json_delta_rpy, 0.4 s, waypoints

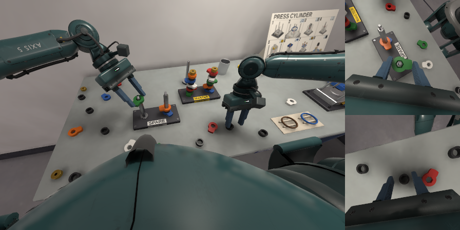R 293 -302 44, -34 0 -94, 0 100 1, 46. L 413 52 132, -36 -45 -82, -77 64 0, 49. Base. Head -11 53. Camera 101 -15 425, 58 -12 -80, -20 -98 0

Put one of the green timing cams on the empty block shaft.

{"right": {"position": {"x": 2.2, "y": 0.6, "z": -9.4}}, "left": {"position": {"x": 0.1, "y": -0.3, "z": -61.2}, "rotation": {"roll": 0.4, "pitch": -0.6, "yaw": -0.1}, "grip": 0.36}, "base": {"forward": -0.2, "left": -0.1, "turn_left": 0.0}, "head": {"pan": -0.1, "tilt": -0.1}}
